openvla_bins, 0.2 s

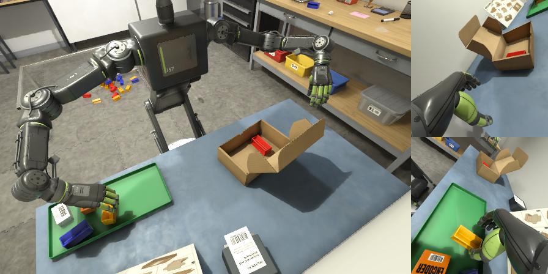R -346 224 726, 4 66 75, 97 -20 13, 58, tips 15 10 124, 21 83 126, 4 83 125, -12 84 122, -27 86 109. L 464 -170 943, 1 79 62, 19 -61 77, 80, tips 15 1 124, 21 -94 126, 4 -95 125, -13 -95 121, -28 -96 106. Base. Camera 760, -4 -67 -74

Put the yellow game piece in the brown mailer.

129 136 138 128 128 128 155 128 128 128 128 128 128 128 128 128 128 128 128 128 128 128 128 128 128 128 128 128 212 128 128 128 128 128 128 128 128 128 128 128 128 128 128 128 128 128 128
